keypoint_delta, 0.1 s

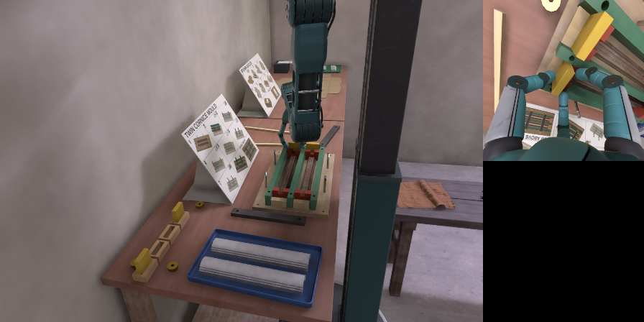R 170 621 1279, -1 100 -8, -28 -8 -96, 41, tips 0 -24 152, 27 16 153, -27 16 152. Base. Camera 701, -4 47 88, 100 8 0

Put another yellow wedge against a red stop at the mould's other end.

R500497500501500504499499496t500494500i499500500m501499500 B500500500
